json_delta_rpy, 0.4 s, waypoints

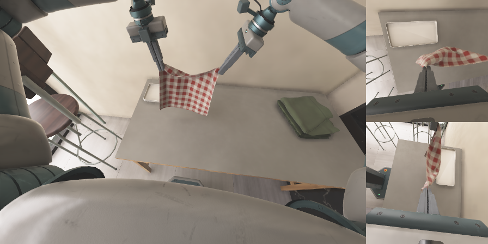R 606 -90 367, 0 40 -92, 100 0 0, 2. L 597 174 366, 1 -18 -98, 6 -98 18, 2. Base. Head 8 58. Camera 125 10 696, 52 7 -85, 14 -99 0

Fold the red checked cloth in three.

{"right": {"position": {"x": -4.3, "y": -3.5, "z": 0.1}, "rotation": {"roll": -0.6, "pitch": 0.5, "yaw": -1.5}, "grip": 0.00}, "left": {"position": {"x": 3.6, "y": -2.5, "z": -1.0}, "rotation": {"roll": 0.1, "pitch": -0.4, "yaw": -1.5}, "grip": 0.01}, "base": {"forward": 0.0, "left": -0.2, "turn_left": 0.0}}
